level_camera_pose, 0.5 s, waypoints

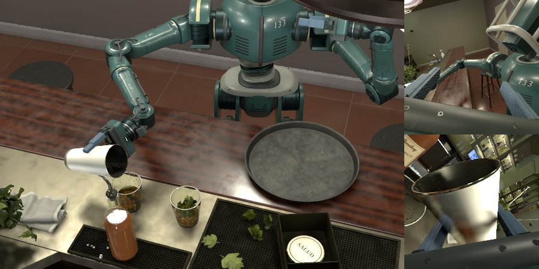R -350 1106 1097, -62 10 -78, -31 -94 13, 80. L 270 868 1408, -91 7 41, 40 44 81, 110. Camera 1260, -3 68 73, 100 4 0
R412776524438510422469406513080 L567717602409507541540544581110

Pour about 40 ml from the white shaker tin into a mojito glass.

R431769515452512413458410511070 L568717602
